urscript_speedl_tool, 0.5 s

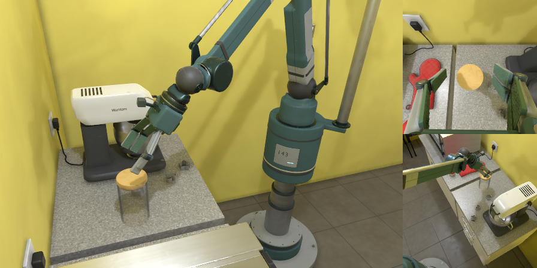R -202 556 850, -58 80 -18, -30 0 96, 128. Camera 1680, 1 48 88, 100 -3 0

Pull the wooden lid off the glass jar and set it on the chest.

speedl(in_tool([-0.043, 0.004, 0.077, 0.00, 0.00, 0.00]), a=5)
rq_move(56)
